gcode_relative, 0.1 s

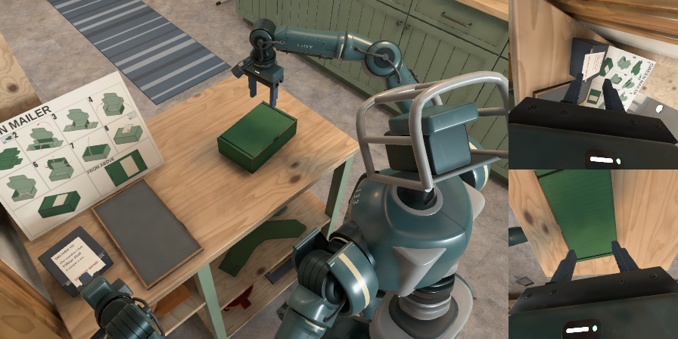R 554 -46 1012, 0 0 -100, 99 15 0, 65. L 364 599 990, 85 11 -52, 51 7 86, 37. Base. Camera -111 542 1761, 49 -40 -77, -65 -76 -2

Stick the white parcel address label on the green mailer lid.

T2 G91 G1 X2.1 Y-0.6 Z-2.3 A0.0 B-0.8 C0.0 S31.9
